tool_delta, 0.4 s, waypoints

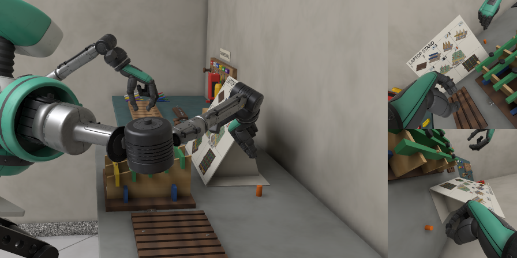R 166 406 1457, 46 86 23, -44 0 90, 3, tips 15 34 124, 16 59 126, 6 45 64, -10 43 57, -22 42 51. L -152 343 1734, 4 100 -2, -99 4 -10, 23, tips 15 -28 125, 24 -66 125, 7 -66 125, -10 -40 66, -21 -39 60. Base. Camera 531, 1 23 97, 100 -3 0

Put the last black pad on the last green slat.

R542515440489500482497t501513496i502487496m500500499r500500500l500500500 L500500500500500500499t500500500i500500501m500500500r500500500l500500500 B500500500
